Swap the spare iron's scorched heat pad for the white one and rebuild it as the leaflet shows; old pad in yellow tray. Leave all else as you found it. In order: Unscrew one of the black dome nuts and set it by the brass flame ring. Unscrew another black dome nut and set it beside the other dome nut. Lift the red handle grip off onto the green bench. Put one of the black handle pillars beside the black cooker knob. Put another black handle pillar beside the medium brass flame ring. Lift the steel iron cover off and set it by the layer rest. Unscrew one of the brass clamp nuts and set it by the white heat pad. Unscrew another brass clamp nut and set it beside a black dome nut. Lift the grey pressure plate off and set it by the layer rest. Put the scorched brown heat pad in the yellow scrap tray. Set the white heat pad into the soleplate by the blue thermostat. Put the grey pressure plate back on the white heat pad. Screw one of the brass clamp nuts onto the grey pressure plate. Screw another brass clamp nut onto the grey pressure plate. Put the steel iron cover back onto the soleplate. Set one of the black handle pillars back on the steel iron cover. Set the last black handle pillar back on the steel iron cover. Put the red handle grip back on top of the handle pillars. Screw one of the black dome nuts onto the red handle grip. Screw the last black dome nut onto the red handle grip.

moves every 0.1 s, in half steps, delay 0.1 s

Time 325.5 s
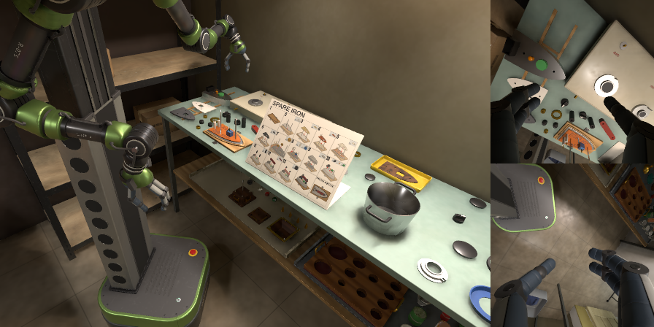C536 R436664418531595498595469494050t500466646i512532647m488532647e351584423 L491637668500600500597500474095t500557645i512445647m488444646e447582591

B486512500
B489509500
B493505500
hold
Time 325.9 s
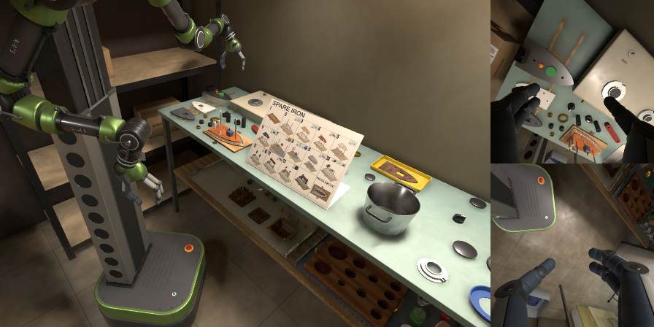C536 R431664423531595498595469494050t500466646i512532647m488532647e347584428 L486637673500600500597500474095t500557645i512445647m488444646e442582596

hold
hold
hold
hold
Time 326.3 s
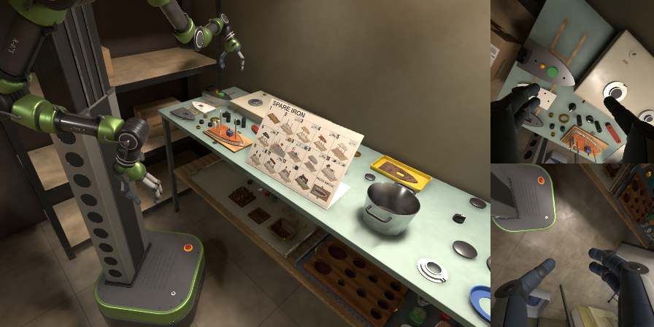C536 R431664422531595498595469494050t500466646i512532647m488532647e347584427 L486637673500600500597500474095t500557645i512445647m488444646e442582596

hold
hold
hold
hold
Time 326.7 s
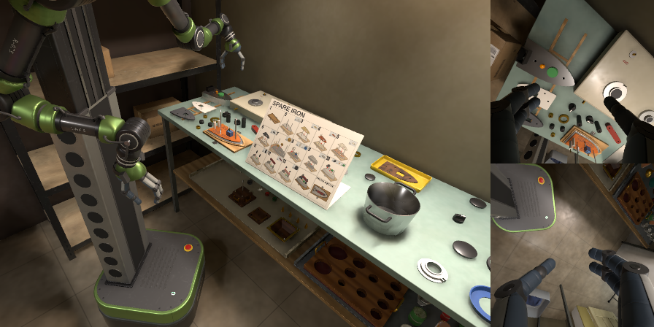C536 R430664423531595498595469494050t500466646i512532647m488532647e347584427 L486637673500600500597500474095t500557645i512445647m488444646e442582596

L498500496
L486510491500498500500
L473524485500496500500
L449546471500490500500
